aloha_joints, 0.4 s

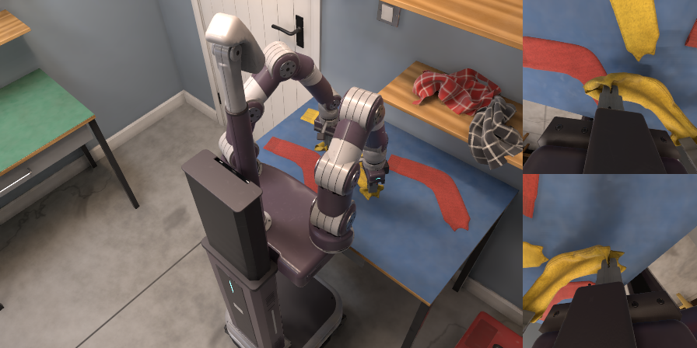R joints -11 4 26 126 -9 22 58, 325 -149 898, 4 -5 -100, -63 -78 1, 2. L joints -18 15 23 111 -2 29 31, 390 89 898, 5 0 -100, 20 -98 1, 2. Torso joints 655. Base. Camera -498 -601 2066, 41 51 -76, 70 -70 -9
[-0.306, 0.256, 0.408, 1.936, -0.034, 0.498, 0.532, 0.03, -0.198, 0.066, 0.462, 2.205, -0.150, 0.379, 1.015, 0.03, 0.655, 0.000, 0.000, 0.000]

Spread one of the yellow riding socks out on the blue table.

[-0.086, 0.256, 0.410, 1.929, -0.062, 0.467, 0.337, 0.00, -0.441, 0.165, 0.442, 2.051, -0.180, 0.457, 1.276, 0.00, 0.655, 0.000, 0.000, 0.000]
